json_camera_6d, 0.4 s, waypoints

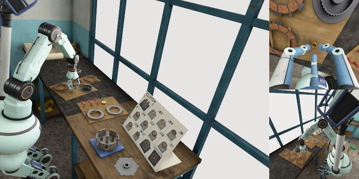R -512 -19 1684, -15 87 46, 57 46 -68, 26, tips 0 -21 147, 18 11 147, -18 11 146. Base. Camera 922, 15 -87 -48
{"arm": {"position": [-0.512, -0.019, 1.684], "rotation": [0.807, -0.165, 0.567, 0.572, 0.458, -0.681], "gripper": 0.026, "thumb": [0.000, -0.021, 0.147], "index": [0.018, 0.011, 0.147], "middle": [-0.018, 0.011, 0.146]}, "base": [0.000, 0.000, 0.000]}

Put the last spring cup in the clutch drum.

{"arm": {"position": [-0.517, 0.010, 1.703], "rotation": [0.807, -0.167, 0.566, 0.571, 0.464, -0.677], "gripper": 0.026, "thumb": [0.000, -0.021, 0.147], "index": [0.018, 0.010, 0.147], "middle": [-0.018, 0.010, 0.147]}, "base": [0.000, 0.000, 0.000]}
